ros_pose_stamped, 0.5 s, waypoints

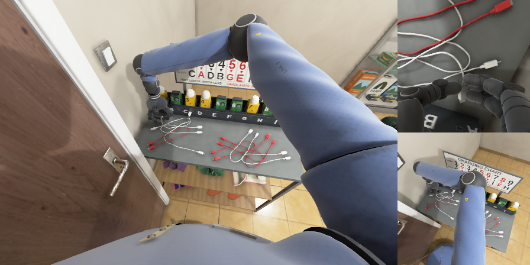R 756 254 37, 0 0 -100, -15 99 0, 4, tips 0 -15 158, 15 8 162, -15 15 161. Base. Camera 133 2 714, 62 2 -79, 3 -100 0
pose: {position: {x: 0.7559, y: 0.2536, z: 0.0371}, orientation: {x: 0.077, y: -0.997, z: 0.000, w: 0.002}}
gripper: {position: 0.0037}
thumb: {thumb_x: 0.0000, thumb_y: -0.0150, thumb_z: 0.1583}
index: {index_x: 0.0152, index_y: 0.0078, index_z: 0.1617}
middle: {middle_x: -0.0152, middle_y: 0.0147, middle_z: 0.1613}
base: {forward: 0.0000, left: 0.0000, turn_left: 0.000}

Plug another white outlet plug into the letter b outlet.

pose: {position: {x: 0.7812, y: 0.2574, z: 0.0057}, orientation: {x: 0.092, y: -0.996, z: -0.002, w: -0.003}}
gripper: {position: 0.0000}
thumb: {thumb_x: 0.0000, thumb_y: 0.0010, thumb_z: 0.1483}
index: {index_x: 0.0152, index_y: -0.0082, index_z: 0.1516}
middle: {middle_x: -0.0152, middle_y: -0.0008, middle_z: 0.1523}
